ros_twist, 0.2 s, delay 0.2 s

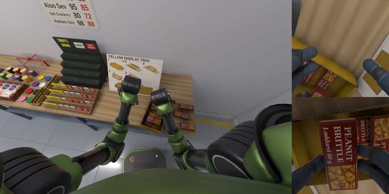R 424 -146 110, 1 -1 -100, -86 51 -1, 40, tips 0 -28 145, 12 29 146, -12 29 147. L 475 21 167, 0 0 -100, 100 5 0, 64, tips 0 41 145, 12 -40 147, -12 -40 146. Base. Camera 101 -9 769, 52 -6 -85, -12 -99 0

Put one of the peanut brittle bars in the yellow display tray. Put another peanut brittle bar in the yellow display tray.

right_twist: {linear: {x: 0.001, y: 0.001, z: -0.003}, angular: {x: 0.00, y: 0.01, z: -0.01}}
right_gripper: {position: 0.025}
right_thumb: {thumb_x: 0.000, thumb_y: 0.000, thumb_z: 0.000}
right_index: {index_x: 0.000, index_y: 0.000, index_z: 0.000}
right_middle: {middle_x: 0.000, middle_y: 0.000, middle_z: 0.000}
left_twist: {linear: {x: 0.000, y: 0.000, z: 0.000}, angular: {x: 0.00, y: 0.00, z: 0.00}}
left_gripper: {position: 0.065}
left_thumb: {thumb_x: 0.000, thumb_y: 0.000, thumb_z: 0.000}
left_index: {index_x: 0.000, index_y: 0.000, index_z: 0.000}
left_middle: {middle_x: 0.000, middle_y: 0.000, middle_z: 0.000}
cmd_vel: {linear: {x: 0.000, y: 0.000}, angular: {z: 0.00}}
